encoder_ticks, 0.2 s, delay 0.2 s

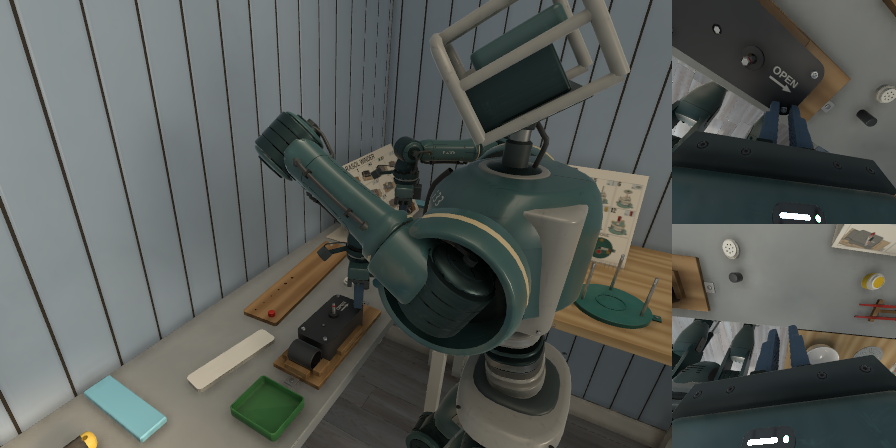R joints 78 80 -74 131 -89 94 30, 327 -315 1028, 0 0 -100, 34 -94 0, 15. L joints 116 -8 -128 109 -72 45 124, 313 -45 929, 1 0 -100, 41 -91 0, 14. Torso joints 446. Base. Camera -48 632 1494, 48 -76 -43, -84 -54 1
2940,2963,1201,3533,1041,3123,2391,15,3370,1960,592,3285,1226,2561,3464,14,446,0,0,2048

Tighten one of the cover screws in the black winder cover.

2940,2962,1201,3533,1041,3123,2391,15,3411,1924,560,3283,1288,2512,3854,1,446,0,0,2048
